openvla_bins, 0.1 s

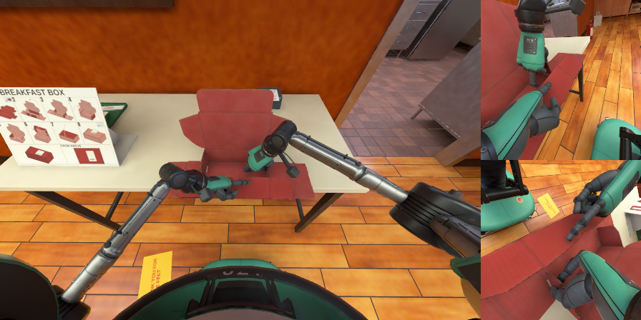R 93 30 629, 33 23 92, -89 41 22, 27, tips 19 31 124, 18 44 123, 1 102 123, -10 43 56, -22 42 51. L -41 148 543, 21 82 54, -69 51 -51, 0, tips 26 -84 88, 26 -147 92, 5 -40 63, -10 -38 58, -21 -38 54. Base. Head 0 48. Camera 1348, 0 -62 -79

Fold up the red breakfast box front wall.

128 128 128 128 128 128 30 128 128 128 128 128 128 128 128 128 128 128 128 128 128 128 127 127 129 128 126 130 0 128 128 128 128 128 127 128 128 128 128 128 128 128 128 128 128 128 128 128 128
